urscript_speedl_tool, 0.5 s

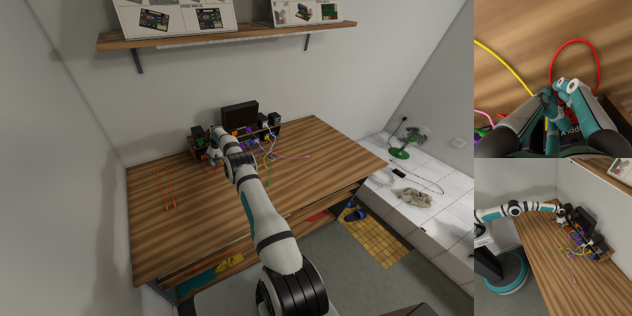R -135 811 833, -10 99 10, -66 -14 73, 27, tips 0 28 100, 12 -4 147, 10 14 147, -11 15 146, -11 -3 147. Base. Camera 835, 0 68 73, 100 0 0

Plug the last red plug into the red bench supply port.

speedl(in_tool([-0.001, -0.002, 0.013, 0.01, 0.00, -0.01]), a=5)
rq_move(212)
set_thumb([0.000, 0.000, 0.000])
set_index([0.000, 0.000, 0.000])
set_middle([0.000, 0.000, 0.000])
set_ring([0.000, 0.000, 0.000])
set_little([0.000, 0.000, 0.000])
set_base([0.000, 0.000, 0.000])
